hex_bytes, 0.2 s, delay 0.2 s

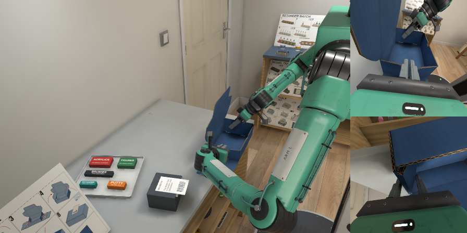R 243 784 1183, -61 77 19, -43 -12 -89, 38. L 159 765 976, 48 34 81, 86 2 -51, 5. Base. Camera 1649, -4 52 86, 100 7 0

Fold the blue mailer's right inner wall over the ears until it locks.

800800800800800800A768587FD7F9800800800EDD800800800
